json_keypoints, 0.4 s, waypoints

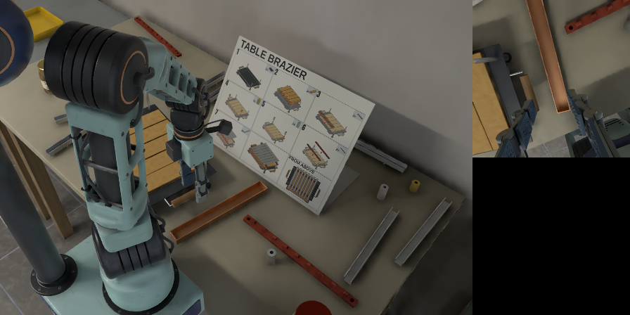R 273 109 148, 0 1 -100, -19 -98 -1, 51. Base. Camera -159 -428 963, 51 47 -72, 68 -73 1
{"arm": {"points": [272.5, 107.4, 267.9, 279.2, 143.5, 148.3, 265.9, 74.1, 147.5]}, "base": [0.0, 0.0, 0.000]}

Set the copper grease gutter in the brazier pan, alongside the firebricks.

{"arm": {"points": [270.9, 98.5, 260.3, 277.6, 133.2, 140.3, 264.2, 63.7, 140.3]}, "base": [0.0, 0.1, 0.000]}
